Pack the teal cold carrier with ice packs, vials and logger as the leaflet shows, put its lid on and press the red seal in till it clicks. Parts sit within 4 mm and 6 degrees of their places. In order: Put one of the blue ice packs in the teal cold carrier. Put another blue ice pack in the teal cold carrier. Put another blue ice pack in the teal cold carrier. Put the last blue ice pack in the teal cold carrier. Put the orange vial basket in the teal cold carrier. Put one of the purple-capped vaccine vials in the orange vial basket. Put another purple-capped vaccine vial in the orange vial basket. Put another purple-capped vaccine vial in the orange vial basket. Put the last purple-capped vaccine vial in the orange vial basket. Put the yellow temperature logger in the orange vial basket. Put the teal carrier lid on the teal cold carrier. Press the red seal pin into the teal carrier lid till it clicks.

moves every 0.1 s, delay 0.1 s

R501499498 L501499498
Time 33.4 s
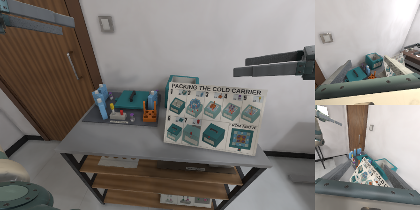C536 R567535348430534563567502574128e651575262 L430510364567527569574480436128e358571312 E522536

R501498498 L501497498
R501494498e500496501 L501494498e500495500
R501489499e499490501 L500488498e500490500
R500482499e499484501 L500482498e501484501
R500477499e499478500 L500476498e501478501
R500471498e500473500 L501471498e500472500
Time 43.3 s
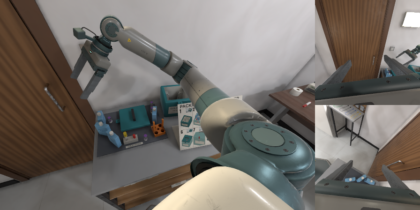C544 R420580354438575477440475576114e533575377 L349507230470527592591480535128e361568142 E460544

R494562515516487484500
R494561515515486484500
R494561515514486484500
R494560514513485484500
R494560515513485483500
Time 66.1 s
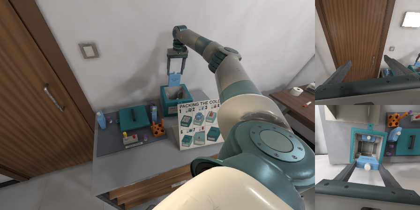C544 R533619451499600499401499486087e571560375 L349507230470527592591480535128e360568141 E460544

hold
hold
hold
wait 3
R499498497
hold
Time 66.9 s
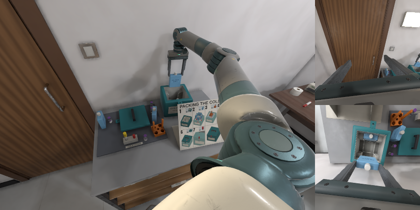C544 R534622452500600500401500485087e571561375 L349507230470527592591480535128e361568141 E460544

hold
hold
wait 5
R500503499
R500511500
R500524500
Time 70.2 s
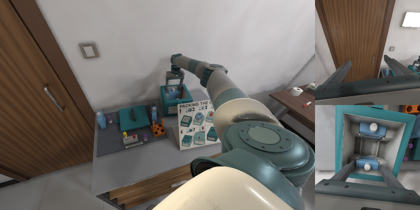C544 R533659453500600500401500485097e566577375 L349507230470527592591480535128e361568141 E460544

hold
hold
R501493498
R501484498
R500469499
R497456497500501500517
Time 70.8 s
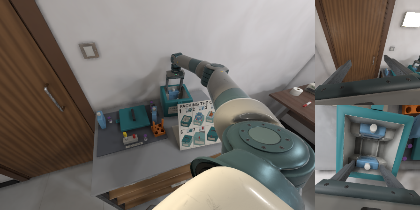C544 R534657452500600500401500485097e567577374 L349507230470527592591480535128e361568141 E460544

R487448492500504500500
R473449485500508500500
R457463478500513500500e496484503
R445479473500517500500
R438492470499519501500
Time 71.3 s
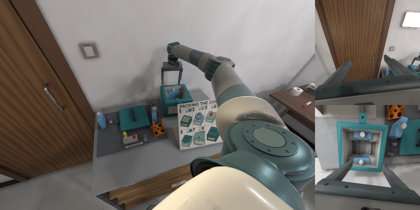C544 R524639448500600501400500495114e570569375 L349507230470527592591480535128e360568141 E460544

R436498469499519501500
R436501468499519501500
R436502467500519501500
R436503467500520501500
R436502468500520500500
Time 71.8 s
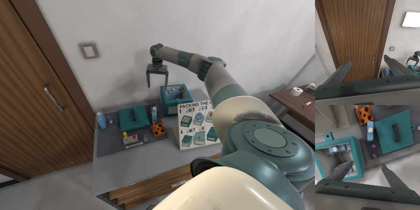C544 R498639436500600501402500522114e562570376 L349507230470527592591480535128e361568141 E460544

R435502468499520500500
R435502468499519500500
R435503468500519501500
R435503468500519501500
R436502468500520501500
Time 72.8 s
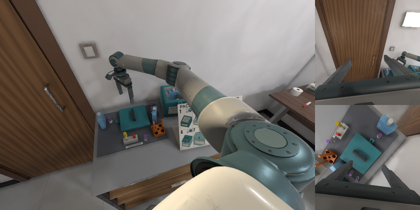C544 R445642410501600500429500570114e525574375 L349507230470527591591480535128e361568142 E460544

R436503469500519501500
R437503469501519501500
R437503469501520501500
R437503468501519501500
R441506470500518501500
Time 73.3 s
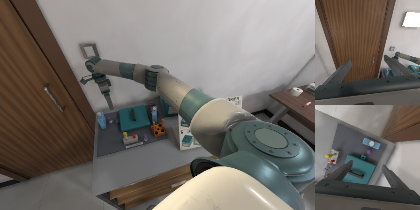C544 R419643398500600500451500587114e501575367 L349507230470527591591480536128e361568142 E460544

R448511474500516500500
R465516483
R482519490501506500500
R496516497
R501512499
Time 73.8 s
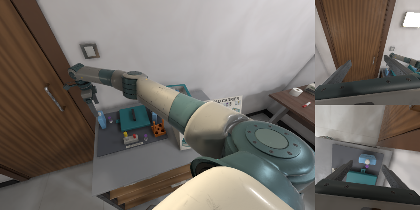C544 R402649390501600500467501594114e480575354 L349507230470527592591480535128e362568142 E460544

hold
R502502499
hold
hold
hold
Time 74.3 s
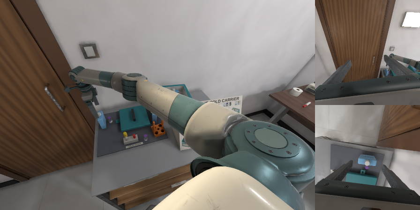C544 R402651390500600500467500594114e479577353 L349507230470527592591480535128e361568142 E460544

hold
hold
hold
R504499500
hold
hold
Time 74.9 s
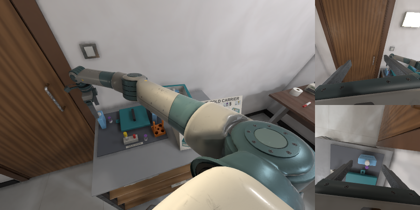C544 R402651390500600500467500594114e479577354 L349507230470527592591480535128e361568142 E460544

hold
hold
R502504499
R502510499
R503520499
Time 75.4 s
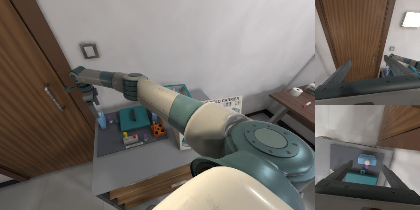C544 R402652390500600500467500594114e480577354 L349507230470527592591480535128e361568142 E460544

R503526499
R503526499
R502521499
R502515499
R502509499
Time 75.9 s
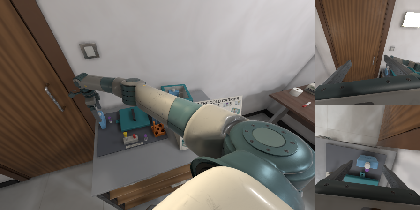C544 R403662390501600500467500594114e478581351 L349507230470527592591480535128e361568142 E460544

R502504499
hold
hold
R502499499500500501460
R502499499500500501460
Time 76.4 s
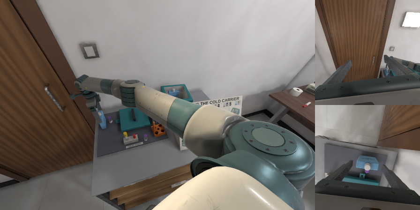C544 R403664390500600500467500594111e477582350 L349507230470527592591480535128e361568142 E460544

R502499499500500500460
R502499499500500500490
R502499499500500500490
R503498499500500500490
hold
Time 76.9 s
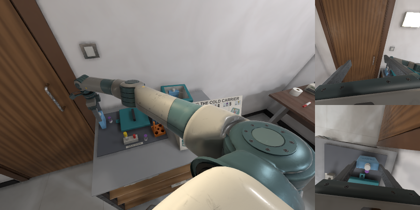C544 R402664390500600500467500594087e477582350 L349507230470527592591480535128e361568142 E460544

hold
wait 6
R502498498
hold
hold
hold
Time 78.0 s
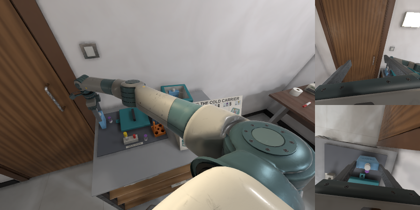C544 R403664390500600500467500594087e478582350 L349507230470527592591480535128e361568142 E460544

R502491499
R503483499
R505466501
R510453502
R521443506
R533442510499501501500
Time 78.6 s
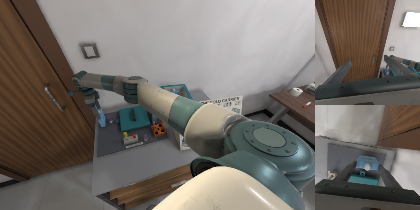C544 R404656390500600501467500594087e481579354 L349507230471527592591480535128e362568141 E460544

R547450515499502501500
R558460520499503500500
R565471523499503500500
R568479524499503500500e561498526
R570483524499503500500e562501522
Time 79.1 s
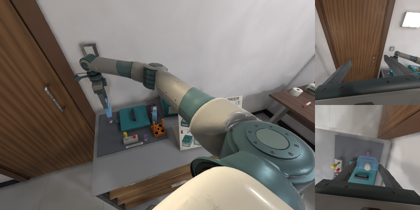C544 R421637396500600501469499595087e502572368 L349507230471527592591480535128e361568142 E460544

R571485524500503499500
R571485525500503499500
R571485525500503500500
R570485525499504500500
R570485524
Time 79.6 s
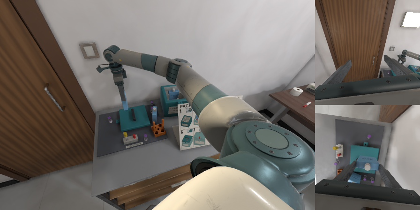C544 R448631406500600501473499596087e528571376 L349507230471527592591480535128e361568141 E460544

R570485524499503500500
R570485525500503500500
R569485525500503500500
R569484525500504500500
R569484524
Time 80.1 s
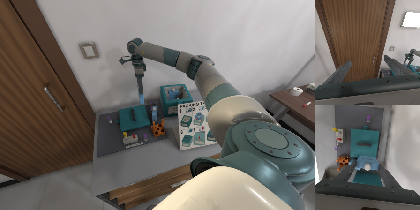C544 R476626417499600500478500597087e552568378 L349507230471527592591480535128e361568141 E460544

R569484524500503500500
R570485524500503499500
R569485524500504499500
R566487523
R561490521500503500500
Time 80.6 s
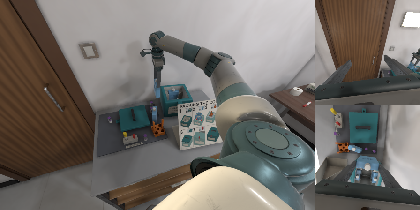C544 R503620427500600500482500598087e570565375 L349507230471527592591480535128e361568141 E460544

R546498516
R531505510
R515509505
R507508501
hold
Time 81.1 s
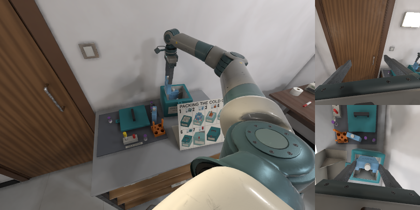C544 R520620434499600500484500599087e579564373 L349507230470527592591480535128e360568141 E460544

hold
R501498499501501500500
hold
hold
R500498499500500500500
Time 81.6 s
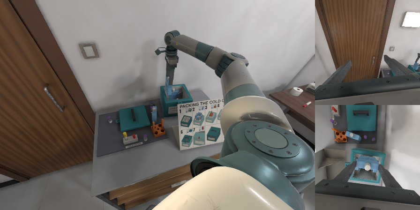C544 R521621434500600500485500599087e580564372 L349507230470527592591480535128e361568141 E460544

hold
hold
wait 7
R499499499
hold
hold
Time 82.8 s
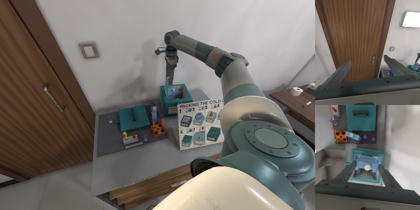C544 R521621434500600500485500599087e580564373 L349507230470527592591480535128e361568141 E460544

hold
hold
R500504499
R499511499501500500500
R499524499
R499535499
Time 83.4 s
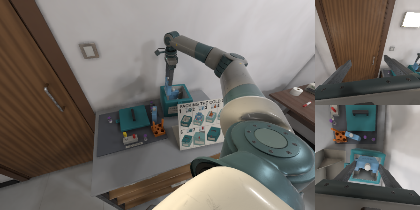C544 R520623434500600500485500599087e579565373 L349507230470527592591480535128e361568141 E460544

R500539499
R499539499
R499540499
R499544498
R499547498
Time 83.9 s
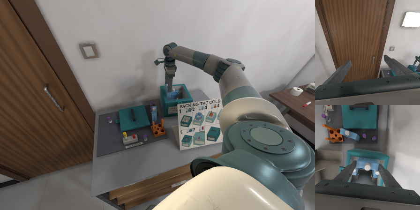C544 R520638434500600501485499599087e579571372 L349507230470527592591480535128e360568141 E460544

R499547498
R499540499
R499531499
R499519499
R499510498
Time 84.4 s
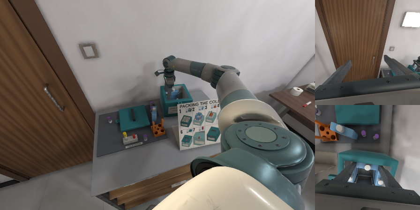C544 R520657434500600501485499599087e577578371 L349507230470527592591480535128e360568141 E460544

hold
R499500498
hold
hold
R499499499500499500510
hold
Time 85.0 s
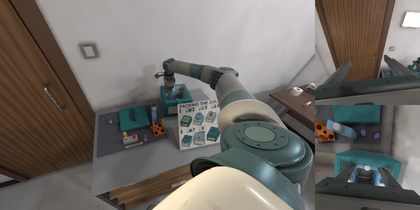C544 R520660434500600501485499599087e577579371 L349507230470527592591480535128e360568141 E460544

hold
hold
R501499499
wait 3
R501493499
R501485499
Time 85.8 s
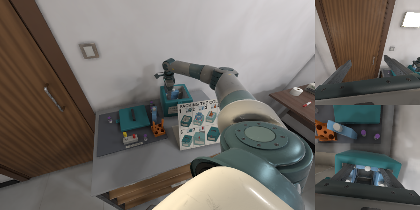C544 R520660434500600501484499599097e577579371 L349507230470527592591480535128e360568141 E460544

R500469498
R498456496500501500517
R490449486500503500500
R481452473500505500500
R470468458499507501500e503489501
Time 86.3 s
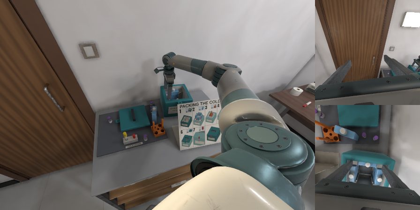C544 R519648433501600501486499599114e579575371 L349507230470527592591480535128e360568141 E460544

R464486449499509501500
R461502444499509500500
R459510443499510500500
R461515446499509500500
R466519452498508501500
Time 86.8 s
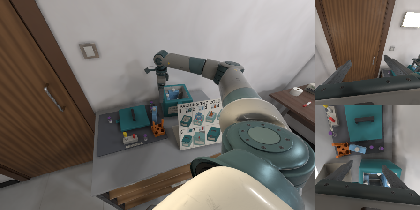C544 R505642414501600502497498600114e579573372 L349507230470527592591480535128e361568142 E460544

R477521467
R489522482499503501500
R497518493
R500513497
hold
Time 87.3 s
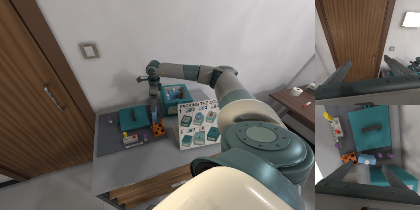C544 R496650402500600500504500600114e576578372 L349507230470527592591480535128e361568142 E460544

hold
hold
hold
R501504500
R501510500
R500520499
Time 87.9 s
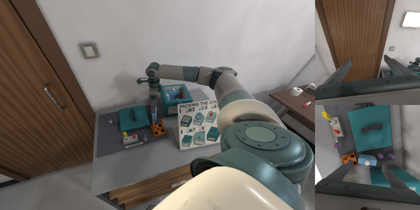C544 R496652401500600500505500600114e576579372 L349507230470527592591480535128e361568142 E460544

R500527499
R500527498
R501522499
R501515499
R501509499
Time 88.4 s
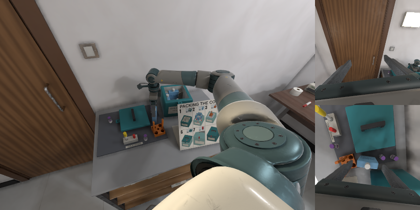C544 R495661401500600500505500600114e575583371 L349507230470527592591480535128e361568141 E460544

R500505500
hold
hold
R501499499500499500460
R501499499500499500460
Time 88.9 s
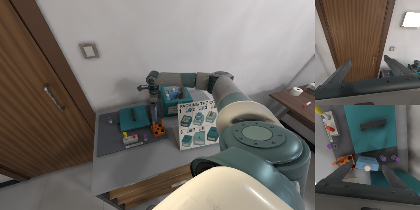C544 R495664401500600500505500600114e574584371 L349507230470527592591480535128e361568142 E460544

R501499499500500500460
R501499500500500500490
R501499500500500500490
R501499500500500500490
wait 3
R501499499
hold
hold
R501493499
R501484499
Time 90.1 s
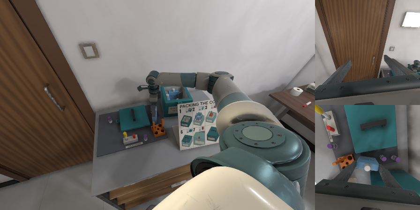C544 R495664401500600500504500600087e574584371 L349507230470527592591480535128e361568141 E460544

R500468500
R500453500
R501439499e503475505
R502432499e501471506
R504427501
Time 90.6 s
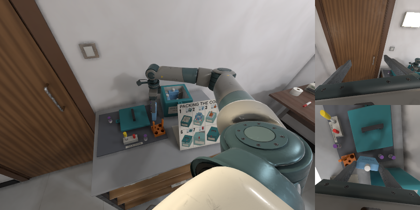C544 R495651401500600500504500600087e575579372 L349507230470527592591480535128e361568141 E460544

R508428504500499500500
R518432511500498500500
R529440518500497500500
R542454527500496500500
R551469533500495500500
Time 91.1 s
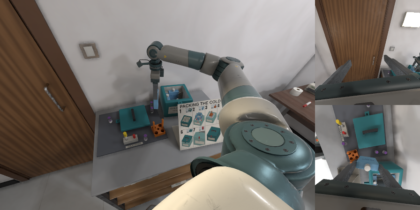C544 R500624404500600500502500600087e579568373 L349507230470527592591480535128e361568141 E460544

R558483537500495500500
R560492539500495500500
R561497539501495500500
R561499539501494500500
R561499539501494499500
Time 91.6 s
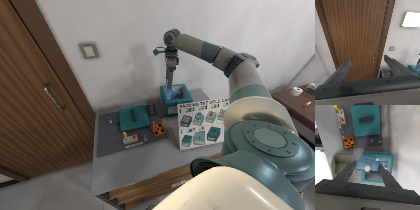C544 R521616419499600499495501600087e589563369 L349507230470527592591480535128e360568141 E460544

R561500539501494499500
R557501537501495499500
R552504534501495500500
R539508525
R525511515
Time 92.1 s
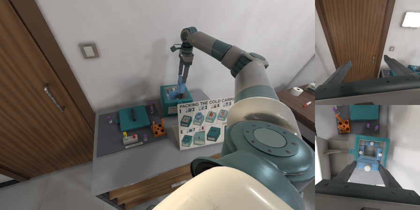C544 R545617435500600500487500599087e594562366 L349507230470527592591480535128e360568141 E460544

R512511507500499499500
R504508502
hold
hold
hold
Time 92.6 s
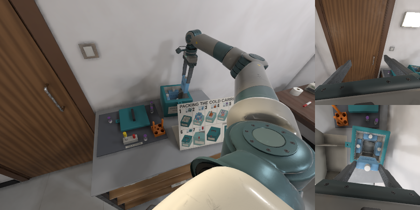C544 R551622439500600500485500599087e594563366 L349507230470527592591480535128e360568141 E460544

R501498498
hold
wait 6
R500504498501499501500
R500511498
R501524498
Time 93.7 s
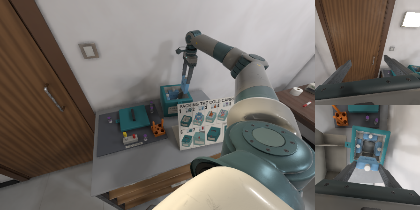C544 R551623439500600500485500599087e595563366 L349507230470527592591480535128e360568141 E460544

R501534499
R501538498e499508500
R500538499
R500539499
R501543499
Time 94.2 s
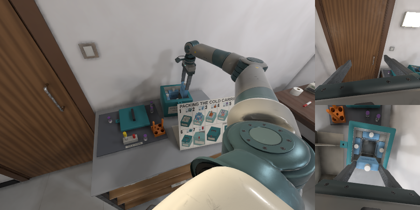C544 R551637439499600500484500599087e595566365 L349506230470527592591480535128e360568141 E460544

R501547498
R501547498
R501540498
R500530499
R500518499
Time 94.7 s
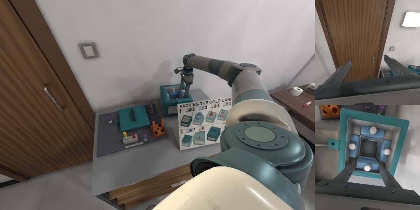C544 R551655439499600500484500599087e593572366 L349506230470527592591480535128e360567141 E460544

R500510499
hold
hold
hold
hold
R501499499500500500510
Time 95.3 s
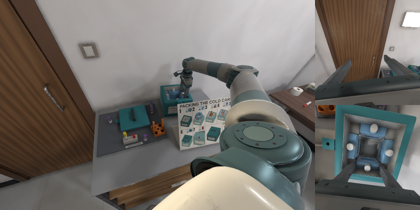C544 R551659439499600500484500599087e592574366 L349506230470527592591480535128e360568141 E460544

hold
hold
hold
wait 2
R500493499
R500485499
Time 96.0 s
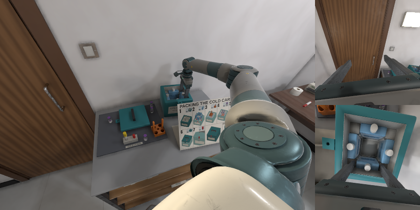C544 R551659439499600500484500599097e592574366 L349506230470527592591480535128e360568141 E460544

R500469498501501500500
R499456496501502500500
R492448488500507500500
R484450478500512500500
R477463469499518500500
